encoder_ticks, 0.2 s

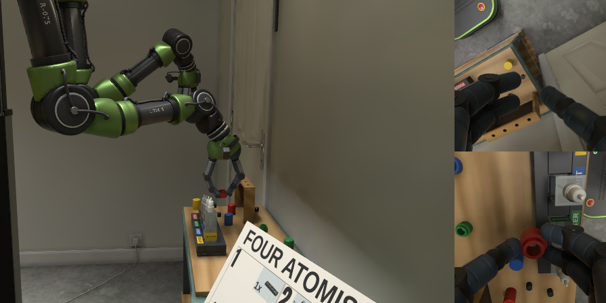R joints -33 4 92 -23 -62 -144, 497 3 962, 1 -1 -100, -100 -3 -1, 17, tips 0 -17 145, 12 18 147, -12 17 147. L joints 11 -3 132 -27 -96 -147, 424 341 1141, 0 0 -100, 58 82 0, 17, tips 0 18 145, 12 -17 147, -12 -16 146. Torso joints 816. Base. Camera 330 -1088 1251, 16 97 -16, 99 -15 3
1671,2095,3093,1785,1340,409,17,0,-17,145,12,18,147,-12,17,147,2177,2009,3549,1746,954,373,17,0,18,145,12,-17,147,-12,-16,146,816,0,0,2048

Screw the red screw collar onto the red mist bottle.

1596,2101,3112,1832,1333,339,2,0,-13,144,12,15,146,-12,12,145,2177,2009,3549,1746,954,373,17,0,17,145,12,-17,147,-12,-16,146,816,0,0,2048
